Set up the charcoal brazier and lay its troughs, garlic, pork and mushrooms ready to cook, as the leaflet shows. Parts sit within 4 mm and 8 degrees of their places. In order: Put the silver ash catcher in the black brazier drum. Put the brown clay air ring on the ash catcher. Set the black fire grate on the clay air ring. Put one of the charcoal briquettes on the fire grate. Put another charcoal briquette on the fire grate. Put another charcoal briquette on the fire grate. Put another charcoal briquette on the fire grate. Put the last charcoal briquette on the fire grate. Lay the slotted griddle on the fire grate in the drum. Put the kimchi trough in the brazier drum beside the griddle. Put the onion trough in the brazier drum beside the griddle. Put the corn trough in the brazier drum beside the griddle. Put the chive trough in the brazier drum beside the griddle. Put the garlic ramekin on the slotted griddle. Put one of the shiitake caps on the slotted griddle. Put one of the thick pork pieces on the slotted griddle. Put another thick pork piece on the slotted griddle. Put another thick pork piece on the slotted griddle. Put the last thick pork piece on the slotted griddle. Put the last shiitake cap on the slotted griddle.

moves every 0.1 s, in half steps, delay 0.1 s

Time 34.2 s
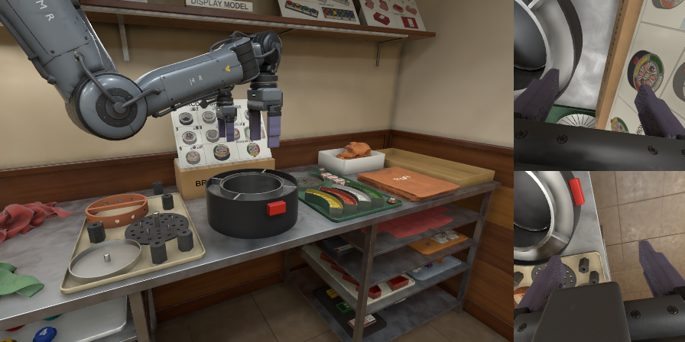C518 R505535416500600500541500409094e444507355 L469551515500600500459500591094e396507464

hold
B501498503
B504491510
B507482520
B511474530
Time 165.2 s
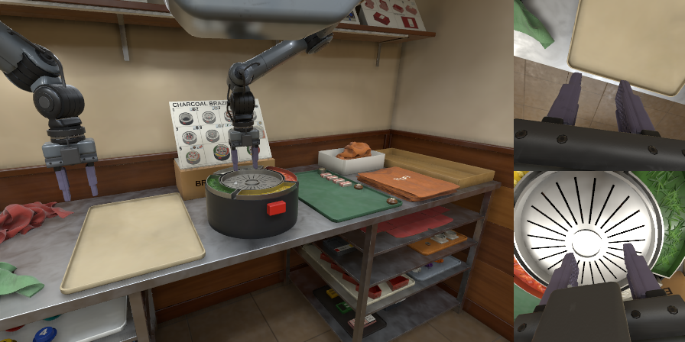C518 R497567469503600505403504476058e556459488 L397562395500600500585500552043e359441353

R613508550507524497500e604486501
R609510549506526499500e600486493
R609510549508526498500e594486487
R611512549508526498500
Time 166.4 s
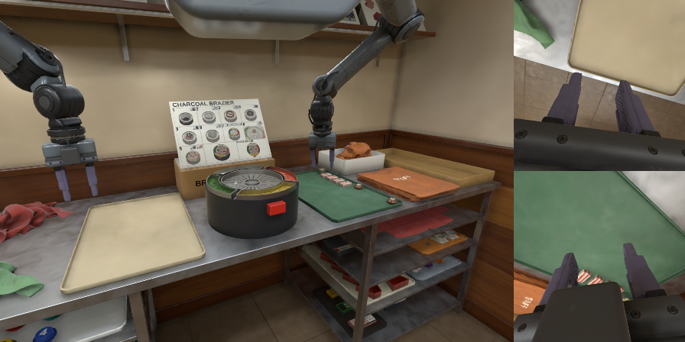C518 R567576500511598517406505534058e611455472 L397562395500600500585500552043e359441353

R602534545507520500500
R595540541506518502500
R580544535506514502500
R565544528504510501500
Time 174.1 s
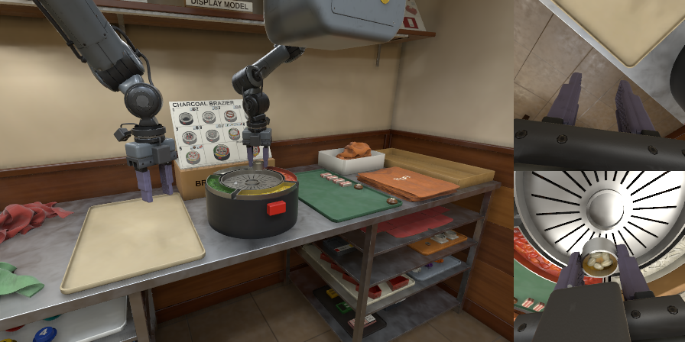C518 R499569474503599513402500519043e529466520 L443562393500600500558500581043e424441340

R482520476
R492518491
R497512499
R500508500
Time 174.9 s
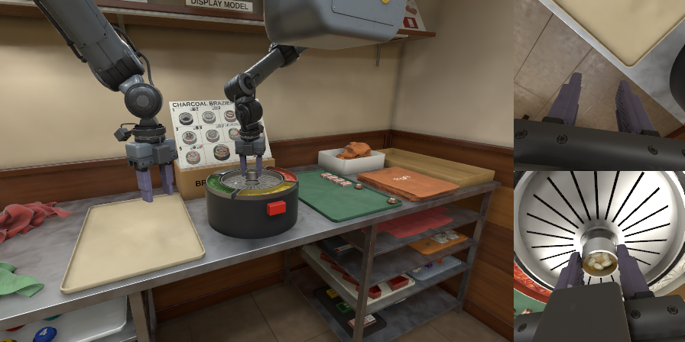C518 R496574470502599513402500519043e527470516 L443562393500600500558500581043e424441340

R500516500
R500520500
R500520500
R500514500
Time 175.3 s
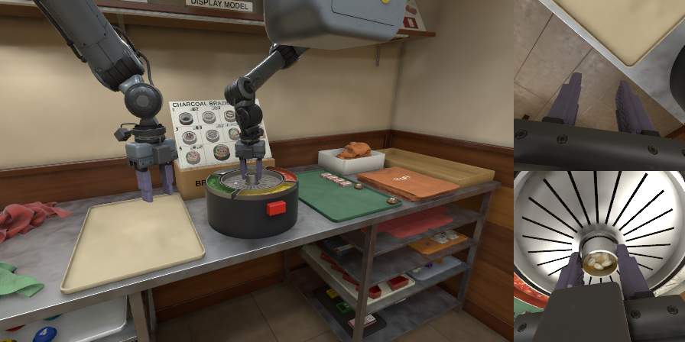C518 R496578470502599513402500519043e527472515 L443562393500600500558500581043e424441340

hold
hold
R500502500500502500510
hold
hold
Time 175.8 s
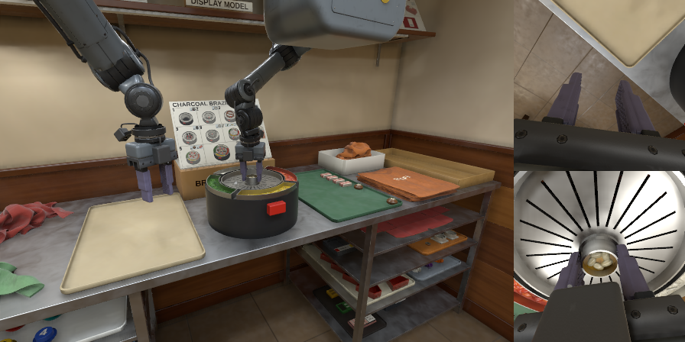C518 R496579470502599513402500519043e528472514 L443562393500600500558500581043e424441340

hold
hold
R500500500
hold
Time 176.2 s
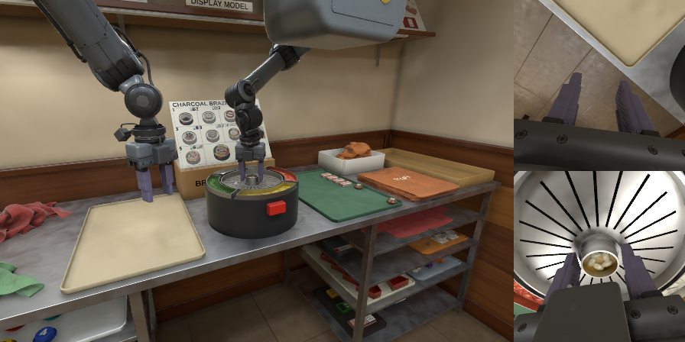C518 R496579470502599513402500519053e528473514 L443562393500600500558500581043e424441340

hold
hold
R503472501498498501500
R512448507498496501490
R544458526499488498500
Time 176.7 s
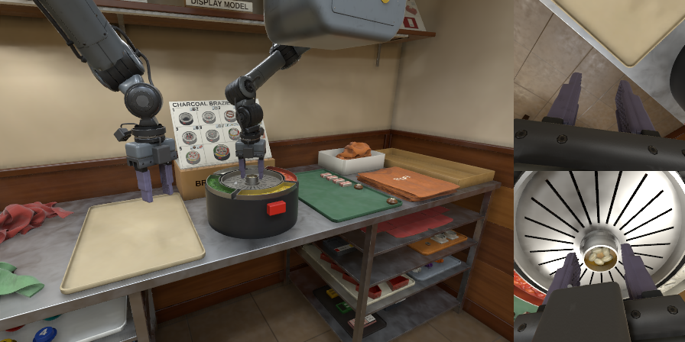C518 R497573471502599512402499518053e528469518 L443562393500600500558500581043e424441340

R580482540498476497500e542476559
R604496553498466497500e558474567
R610502556497460495500e570474571
R613506556497456495500
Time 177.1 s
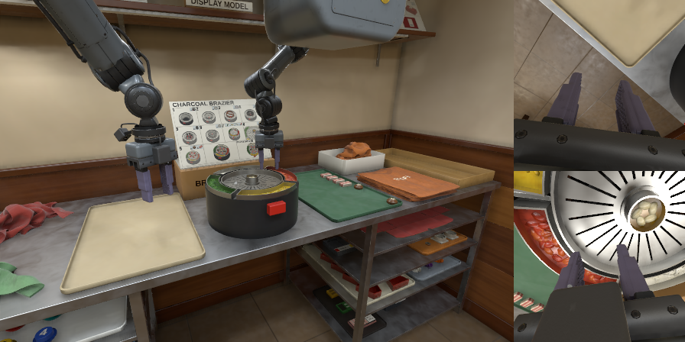C518 R514571480501599511400501498043e536465528 L443562393500600500558500581043e424441340

R613508556497452495500e611500567
R610510556496448493500e653524565
R610512556494444494500e685528551
R613512556495442496500e683504535
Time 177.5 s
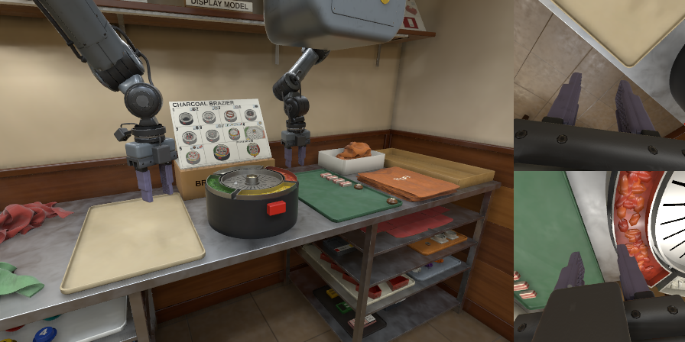C518 R542573494502600508410505456043e572466545 L443562393500600500558500581043e424441340

R614512558495440496500e663474520
R611512557495440496500e649454510
R609514557496440498500e640448497
R607516555496440498500
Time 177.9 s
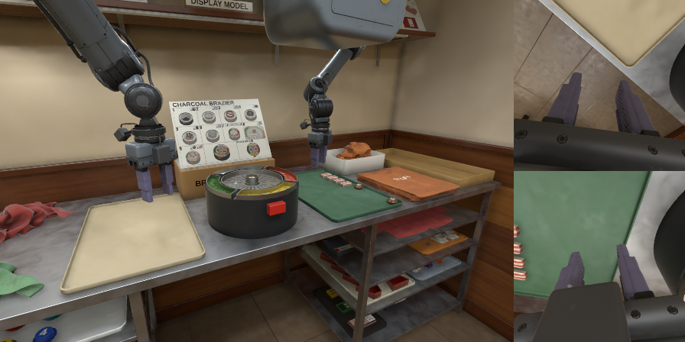C518 R567576506501600505439505421043e606458548 L443562393500600500558500581043e424441340

R605518555496442498500e638466462
R604524553496444501500e649482438
R608528553496446501500e634490426
R608534552497450499500e604492432
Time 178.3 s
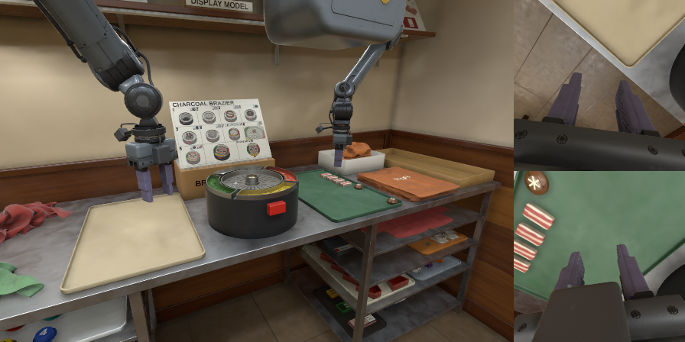C518 R591581518501600502477502403043e636453536 L443562393500600500558500581043e424441340

R601538553497454499500e570498446
R588544544497460499500e538502467
R571548537498468501500e512514485
R547550526500478500500e496522498
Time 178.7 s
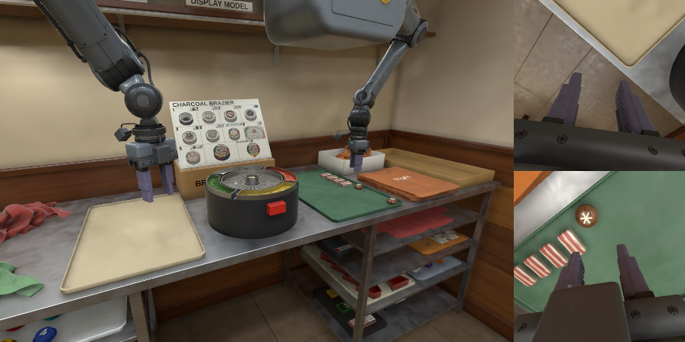C518 R610591528500600500507500400043e646454528 L443562393500600500558500581043e424441340

R530546516500486500500
R514536507500490500500
R507526503500494500500
hold
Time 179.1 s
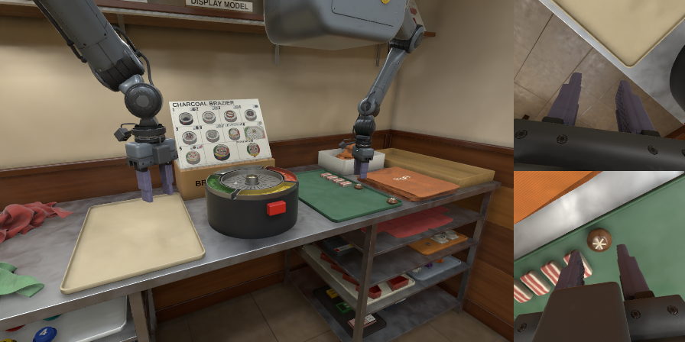C518 R615599531500600500515500401043e643459529 L443562393500600500558500581043e424441340

R500504500
hold
hold
hold
hold
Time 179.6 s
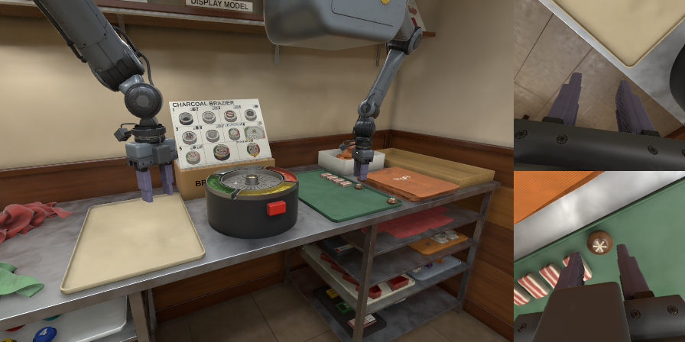C518 R615599531500600500515500401043e643459529 L443562393500600500558500581043e424441340

R500532500
R500560500
R498558497
R500538500
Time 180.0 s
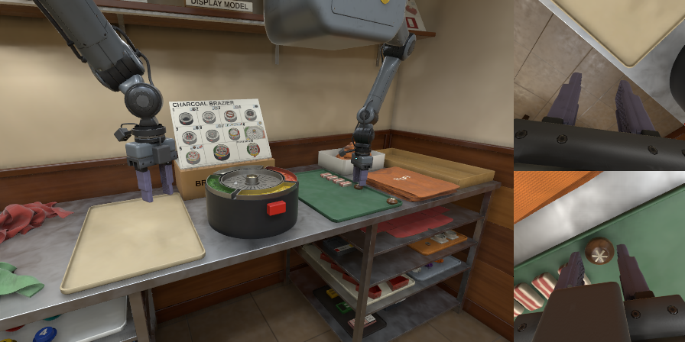C518 R614609530500600500515500401043e637467531 L443562393500600500558500581043e424441340

R501518502
R500506500
hold
R500500500500500500489
hold
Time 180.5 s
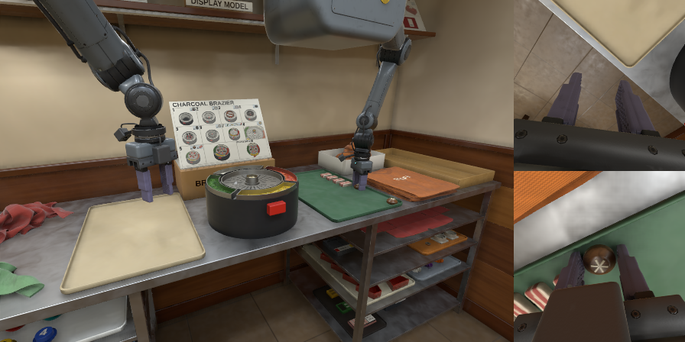C518 R615612530500600500515500401043e636469531 L443562393500600500558500581043e424441340

hold
hold
hold
hold
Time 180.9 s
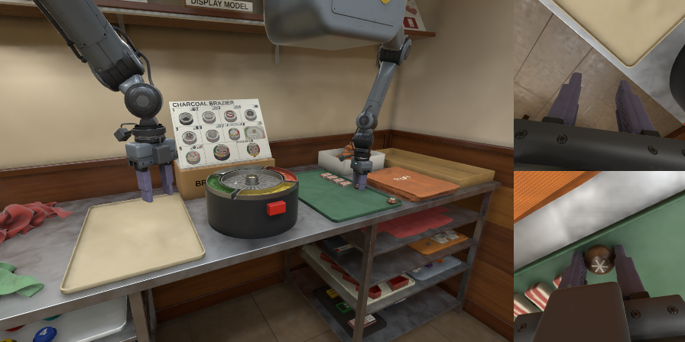C518 R614612530500600500515500401036e636469531 L443562393500600500558500581043e424441340

R492466496
R477436487500498500495
R449428474
R419434458
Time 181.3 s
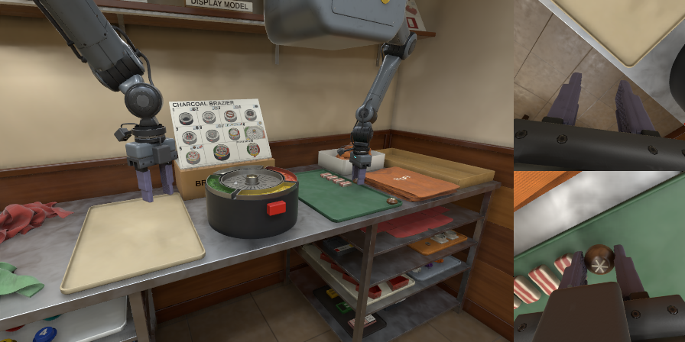C518 R611602529500600500516500401036e639464531 L443562393500600500558500581043e424441340

R401440451
R398446449
R396452447
R395456445500498500500e442522532
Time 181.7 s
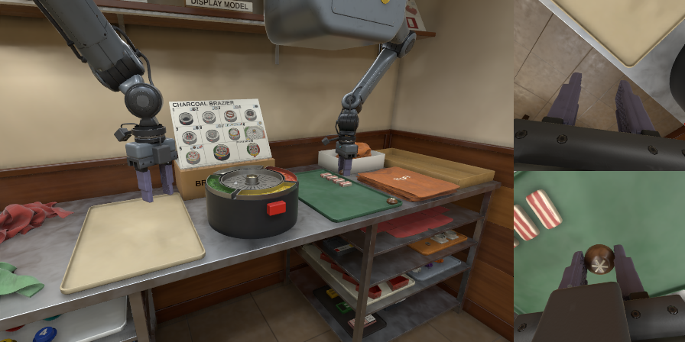C518 R590589518500600500516500401036e638461532 L443562393500600500558500581043e424441340

R395460445
R395460448
R395462445499498498500
R395464445
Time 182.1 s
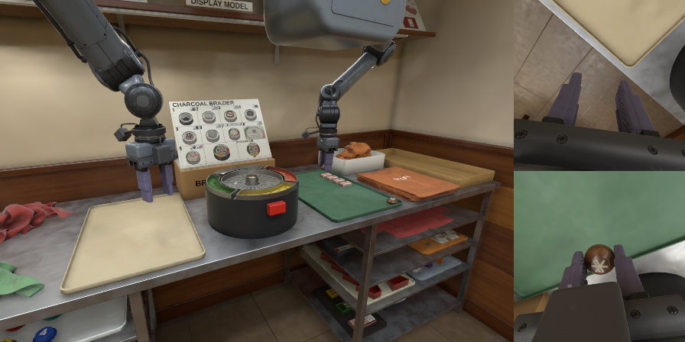C518 R567580506500600500517500401036e624467539 L443562393500600500558500581043e424441340

R394468446
R394470446500500500500e363532508
R393472445
R393476445500498500500e352514489
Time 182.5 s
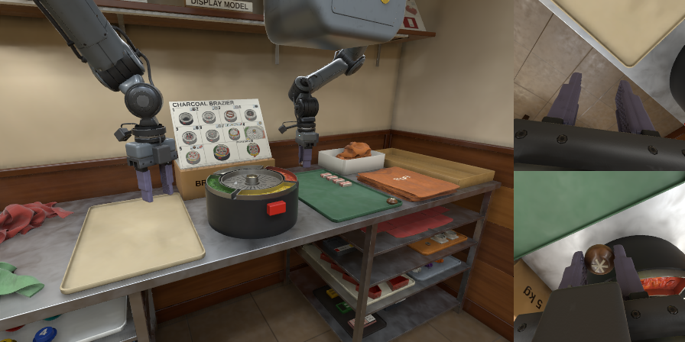C518 R540572492500600500518500402036e588477542 L443562393500600500558500581043e424441340

R394486444e345494482
R398496446e354482473
R411510454e390496463
R428524462
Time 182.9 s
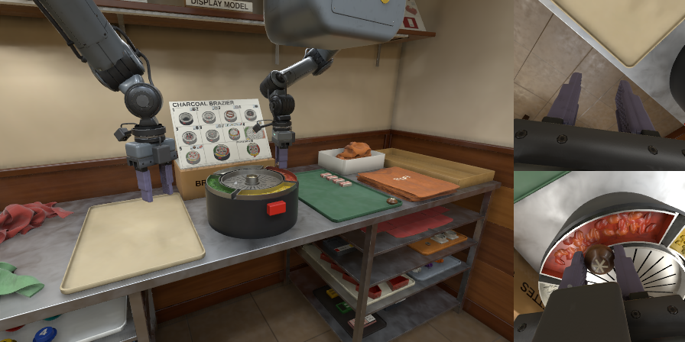C518 R518571481500600500519500402036e558476536 L442562393500600500558500581043e424441340

R453536474
R474542486
R491536497
R497522499
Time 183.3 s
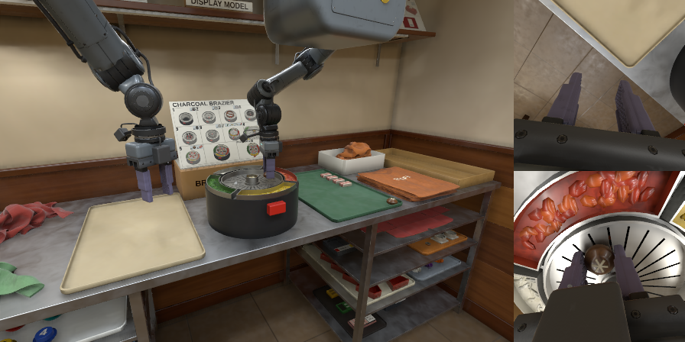C518 R511580477500600500519500402036e552481530 L443562393500600500558500581043e424441340

R500510500
hold
hold
hold
R500500500500498500510
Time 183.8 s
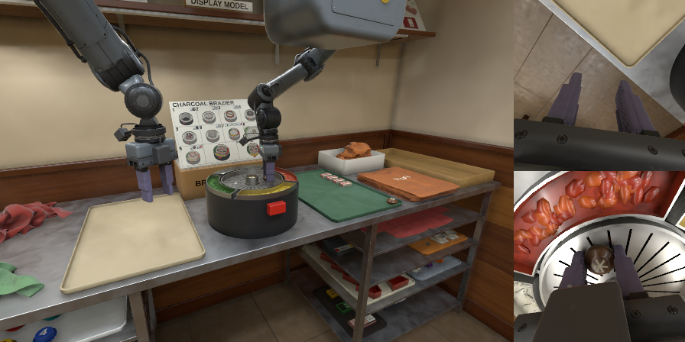C518 R511581477500600500519500402036e553482530 L443562393500600500558500581043e424441340

R500500500500498500509
R500500500500500500500
hold
hold
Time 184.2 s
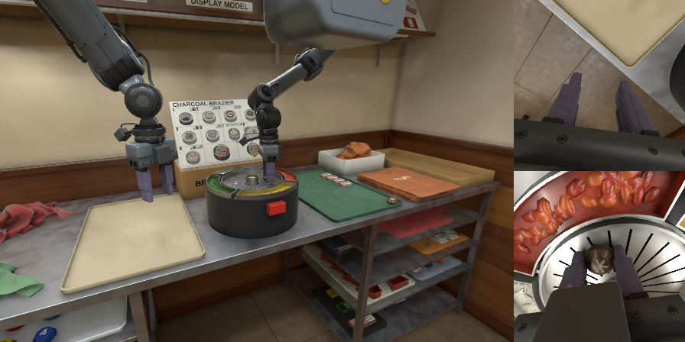C518 R511581477500600500519500402037e552482530 L443562393500600500558500581043e424441340

hold
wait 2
R501470502
R506442506500500500494
R533446524500498500500
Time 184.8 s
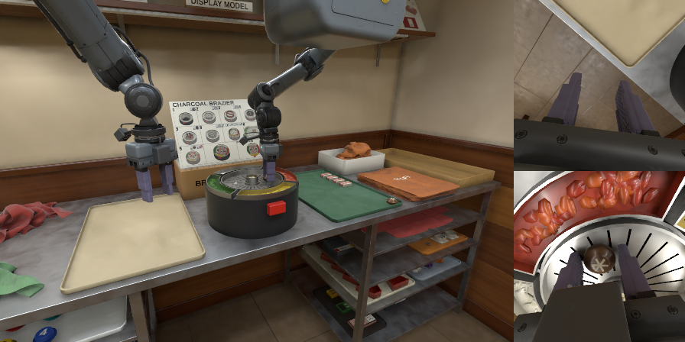C518 R511576477500600500519500402045e553479532 L443562393500600500558500581043e424441340

R562468542500496500500
R584490557499496498500
R593506563499494498500
R597516565500492500500
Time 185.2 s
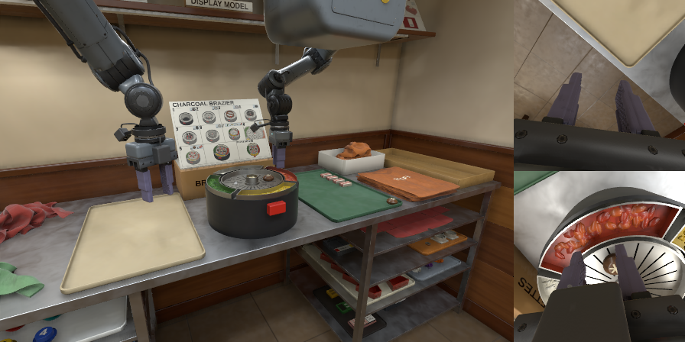C518 R525571487500600500522500402039e571473542 L443562393500600500558500581043e424441340

R595522566500492500500
R594526564500492500500
R594528564500492500500
R594528564500492500500e611468500
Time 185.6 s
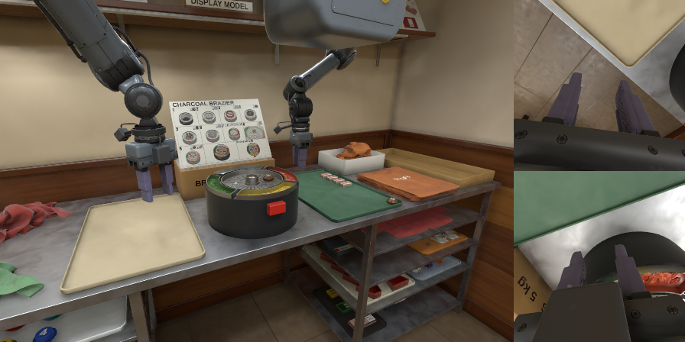C518 R546576501500600500528500404039e598468546 L443562393500600500558500581043e424441340

R594530564500492500500e602466494
R593532565500492500500e598472484
R594532564500492500500e601482470
R593532563500492500500e591484467
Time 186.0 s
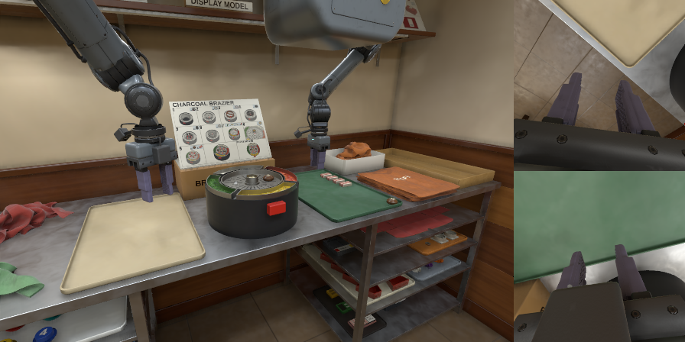C518 R567583516500600500534500406039e620462542 L443562393500600500558500581043e425441340

R593534563500492500500
R589534563501492502500
R585534558501494502500
R575532551500494500500
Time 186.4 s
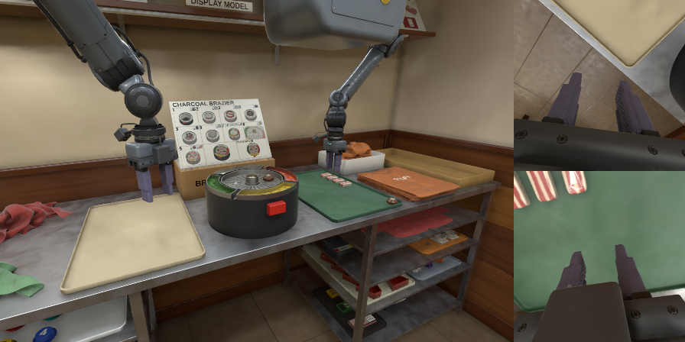C518 R588590530500600500539500408039e633459537 L443562393500600500558500581043e424441340

R562530542
R550526534500498500500
R537524526
R523520516502498499500
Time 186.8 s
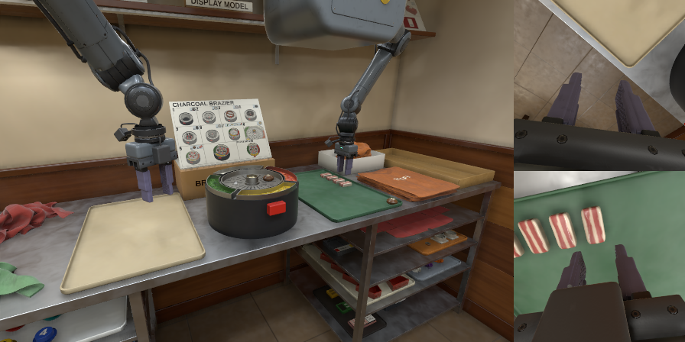C518 R601597539500600500542500409039e635460535 L443562393500600500558500581043e424441340

R510514508
R502508503
hold
R502500499
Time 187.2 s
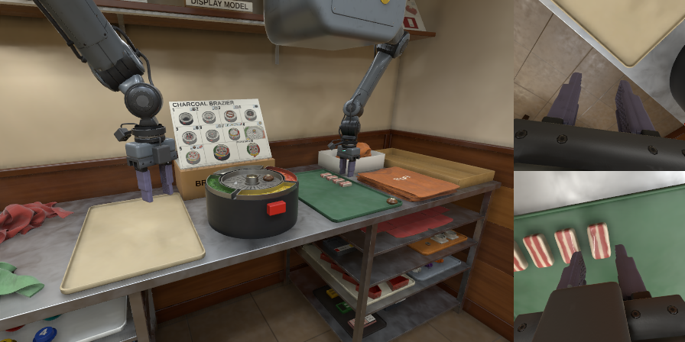C518 R603599540500600500542500409039e634461535 L443562393500600500558500581043e424441340

hold
hold
hold
R500532500500502500500
R500560500
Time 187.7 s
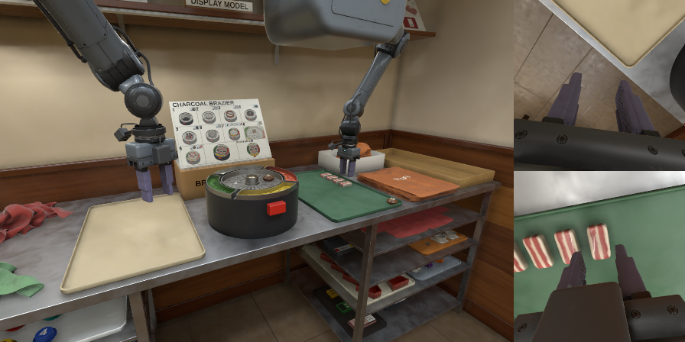C518 R603600540501600500542500409039e634461535 L443562393500600500558500581043e424441340

R496558498e461540507
R498538501501502502500e472528505
R501518502
R503506501500500500500
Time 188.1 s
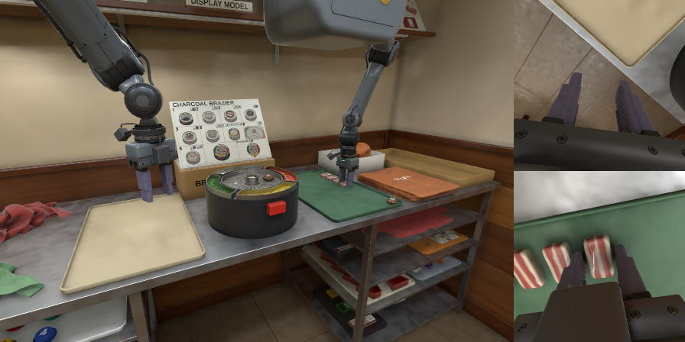C518 R603611540500600500541500409039e627469537 L443562393500600500558500581043e424441340

hold
R500500500500500500485
hold
hold
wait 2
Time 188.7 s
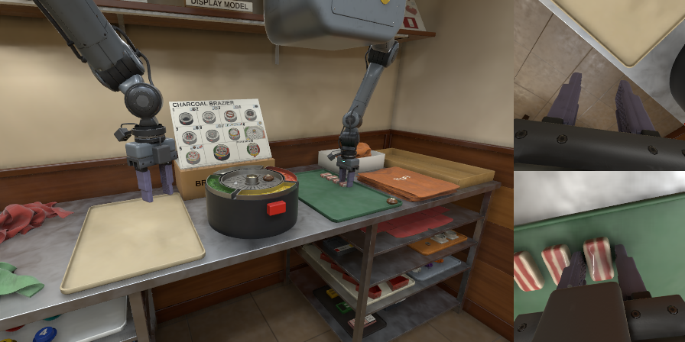C518 R603612540500600500541500409031e626470536 L443562393500600500558500581043e424441340

hold
hold
R500500500500500500496
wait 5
R486462490500504500500
R473426477500510500500
